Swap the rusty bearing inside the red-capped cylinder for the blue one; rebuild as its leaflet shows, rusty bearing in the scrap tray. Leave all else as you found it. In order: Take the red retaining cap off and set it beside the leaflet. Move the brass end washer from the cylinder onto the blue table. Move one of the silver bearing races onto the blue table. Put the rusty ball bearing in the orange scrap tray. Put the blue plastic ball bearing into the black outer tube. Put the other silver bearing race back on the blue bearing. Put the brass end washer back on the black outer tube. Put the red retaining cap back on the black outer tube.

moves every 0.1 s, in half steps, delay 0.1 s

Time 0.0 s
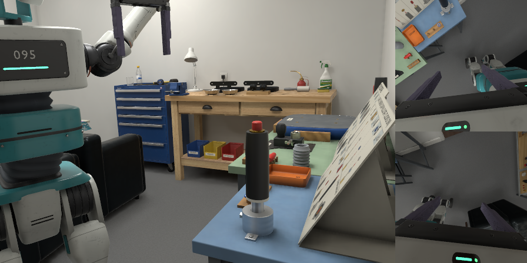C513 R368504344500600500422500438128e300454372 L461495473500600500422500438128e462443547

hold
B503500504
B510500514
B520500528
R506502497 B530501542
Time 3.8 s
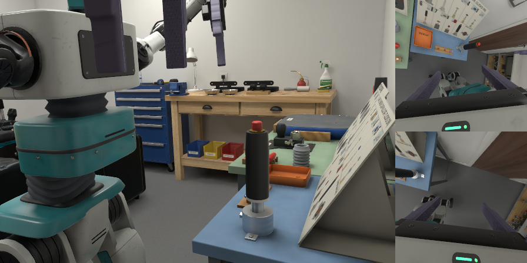C513 R484504332500600500467500406128e412454320 L514494488500578438489438422128e463476572

L546508449461500513500e561588492
L543506435463504513500e568584479
L538506420467508513500e578582466
L530504407472512513500e577562457
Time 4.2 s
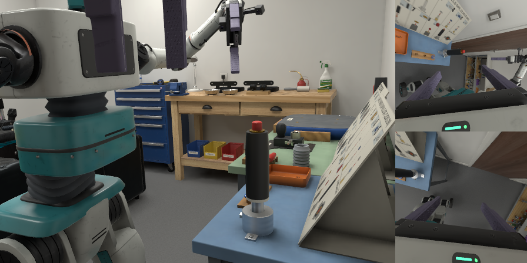C513 R484504332500600500467500406128e412454320 L523496475491556418496417444128e476496570

L522500395476514512500e579544447
L510506397486518514500e580530437
L499522409500522511500e576518431
L490532421512522507500e571498429
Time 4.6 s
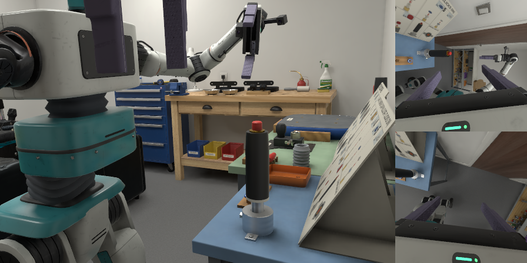C513 R484504332500600500467500406128e412454320 L527498453475543413498410456128e495507558

L483536427520522504500e564482428
L479534432524522499500e559472426
L479534438527522496500e549466429
L482532446528518494500e541456432
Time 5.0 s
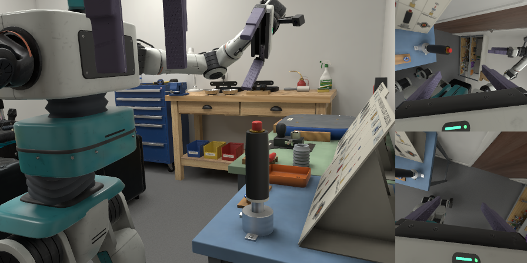C513 R484504332500600500467500406128e412454320 L523505437459555427491418443128e510504541

L485530456529516492500e533454438
Re499498502 L489528463528512489500e525456441
L490524470526510489500e518458447
L493520480523508490500e511458455
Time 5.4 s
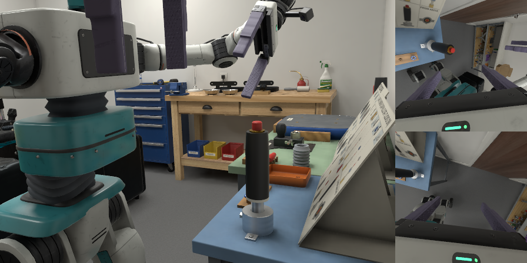C513 R484504332500600500467500406128e412454321 L520512428456572446478433429128e518495526

L497514486519506490500e507464464
L500512489514504491500e504470474
L500508494512502492500
L501506498508502495500
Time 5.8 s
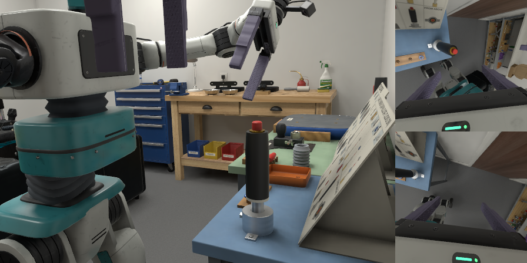C513 R484504332500600500467500406128e412454321 L519515425459582459471446421128e520486518

L501502498
hold
hold
R500502504 L500500500500500500477
R503510520500494496500e499514491 L502506494505500493500
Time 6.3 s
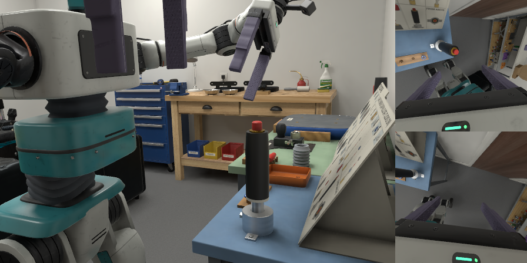C513 R484504332500600500467500406128e412454321 L520516424460583461469448420128e520485516

R506520539499486491500e496526483 L506512490511500487460
R509532559499476485500e493524484 L508516484518500481460
R513540578501472481500e489516489 L509520482523502475460
R513544587500470478500e492512493 L511522478525502473460
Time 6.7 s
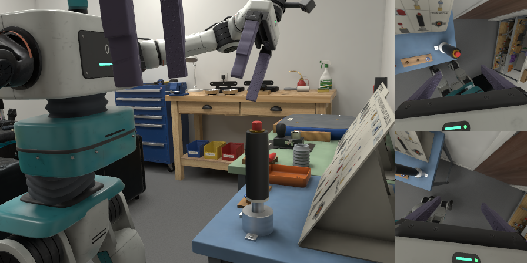C513 R486508341507600500477501403128e411458318 L521518422467589468465458416113e520482511

R514544591500468478500e500510496 L513520477525502473460
R516544592502468479500e505506498 L514516475526502472463
R516544592502468479500e511504498 L514512475524502473500
R513542589500468478500e517502500 L511510478519500478500
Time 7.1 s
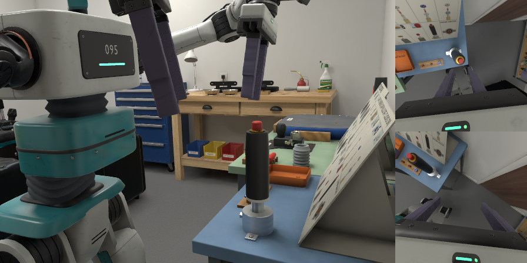C513 R489518360522598502500502400128e411459317 L523522417486598488457483411036e519474497

R512540584501470481500e520498504 L508512484515500482500
R510530568501476486500 L505520491509500488500
R508520546502484490500 L504524495
R504510523502492494500 L501518498
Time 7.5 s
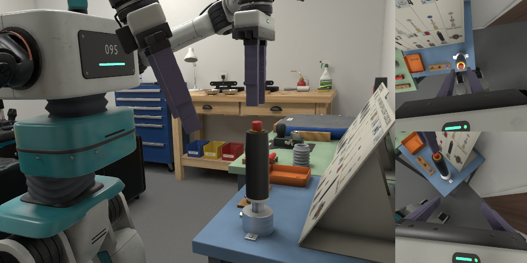C513 R491526378534594507522500402128e416459319 L525525414500600500456500410036e517471487

R502504507
hold
R500500500
hold
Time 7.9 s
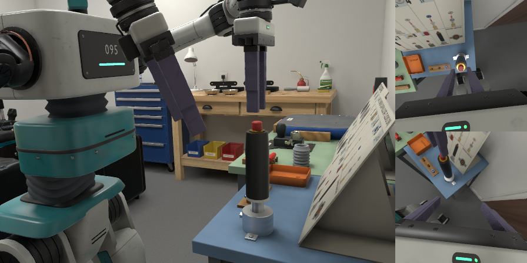C513 R492528381536593509525500403128e417459319 L525528413500600500456500410036e518472487

hold
L501520498
L503540499
L502544501
L500534500
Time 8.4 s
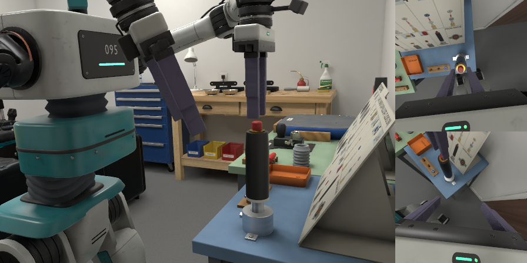C513 R491528381536593510525500403128e417459319 L526532413500600500456500410036e518474488

L500518500
hold
hold
L500500500500500500464
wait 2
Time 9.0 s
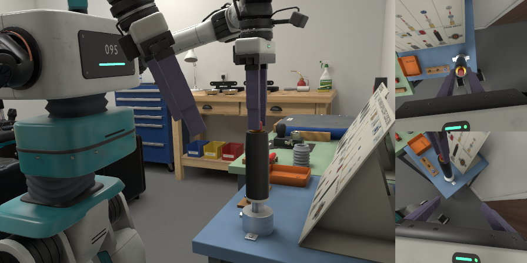C513 R492528381536593510525500403128e417459319 L526536413500600500456500410036e519476488

hold
hold
hold
hold
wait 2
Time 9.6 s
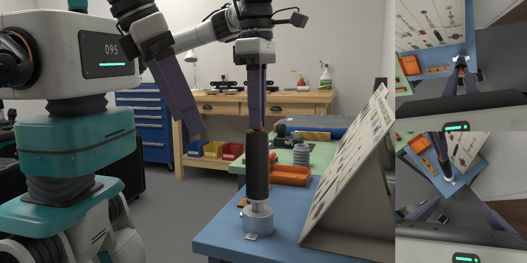C513 R492528381536593510525500403128e417459319 L526536413500600500456500410020e519476488

hold
L499500497
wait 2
L497492497
L496482499
L497458497
L500444500
L511448511
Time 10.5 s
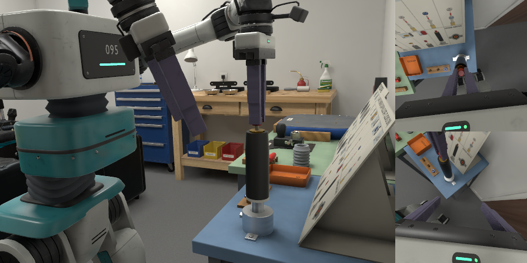C513 R492528381536593510525500403128e417459319 L525532413500600499456499410020e518475487

L524462522
L544486541
L561510558
L567532565e510516551
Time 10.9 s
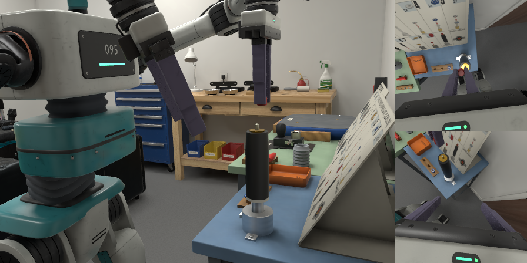C513 R491528381536593510525500403128e417459319 L531524418500600499456500410020e518472491

L566550562
L559566553
L547582544
L534592533
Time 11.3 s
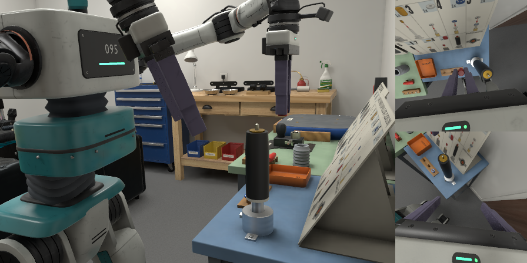C513 R492528381536593510525500403128e417459318 L545535431499600499456499410020e520478502

L522600521
L511604511
L503606503
L500606500
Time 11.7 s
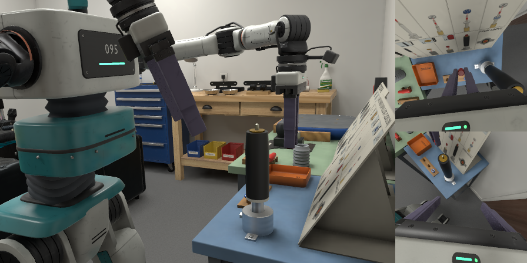C513 R492528381536593510525500403128e417459318 L550556436500600500456500410020e522488506

L500606500e502542494
L500602500
L500594500
L501574498
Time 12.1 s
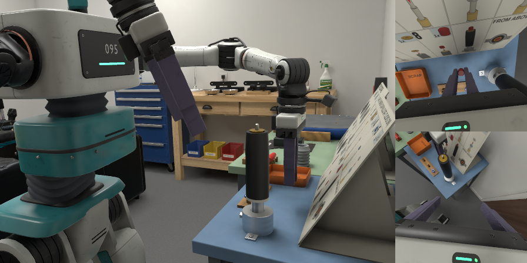C513 R492528381536593510525500403128e417459318 L550580436500600500456500410020e522498505

L501552498
L500532500
L499520502500500500516
L500508500
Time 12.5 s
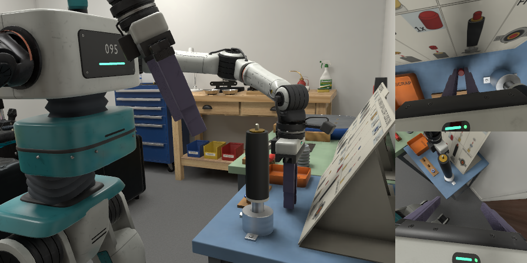C513 R492528381536593510525500403128e417459318 L550592436500600500456500410020e522505503

hold
L500502500
hold
hold
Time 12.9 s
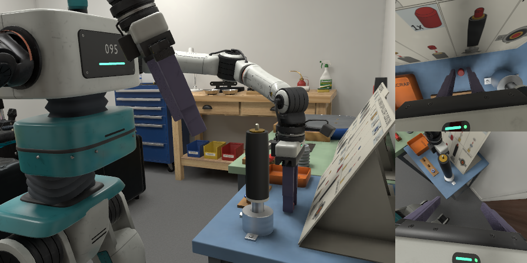C513 R492528381536593510525500403128e417459318 L550594436500600500456500410036e522506503

hold
hold
L500476500
L500450500
L501422498
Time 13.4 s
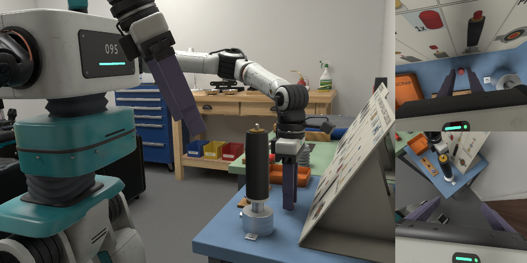C513 R492528381536593510525500403128e417459318 L550590436500600500456500410036e522505503

L500406500
L500396500
L498394499502500501503
L500392500
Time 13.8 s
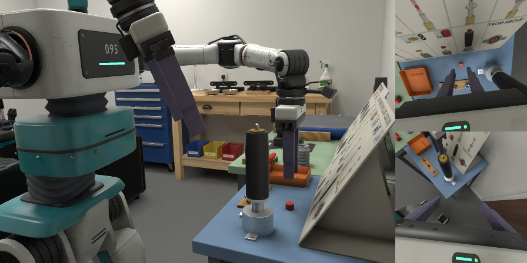C513 R492528381536593510525500403128e417459318 L550569436500600500456500410036e522495506

L498392499
L492394493
L483398483e492446482
L467408468
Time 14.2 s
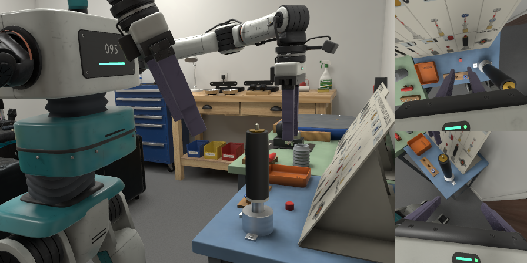C513 R492528381536593510525500403128e417459318 L549546435500600500456500410039e521485505

L451420455
L438442444
L430462436
L433484435
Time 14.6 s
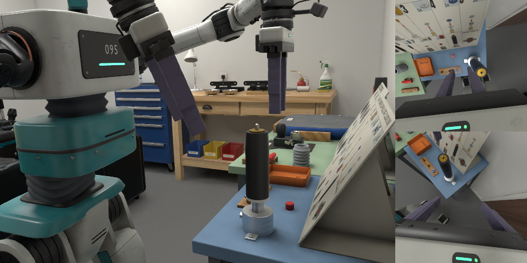C513 R492528381536593510525500403128e417459319 L537530425500600500456500410039e520475498

L441502443
L458522460
L476538478
L490540492
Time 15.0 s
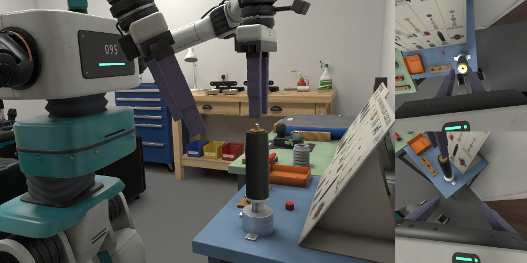C513 R491528381536593510525500403128e417459319 L526532414500600501456501410039e518474488

L498532499
L500522500
L500516500
L500510500
